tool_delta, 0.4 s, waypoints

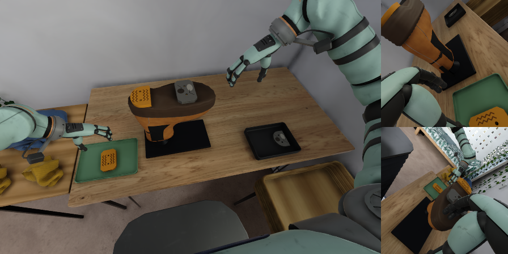R 163 290 348, 1 100 0, -98 1 -20, 71, tips 13 -3 104, 18 81 105, 3 81 105. L -301 474 242, 1 100 0, -85 1 -53, 68, tips 13 1 105, 18 -80 106, 4 -80 105. Base. Head -12 50. Camera 620, 2 84 55, 100 -3 0

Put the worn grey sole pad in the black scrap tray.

R474615484499499500501t500500500i500500500m500500500 L497519574500499529501t500500500i500500500m500500500 B500500500
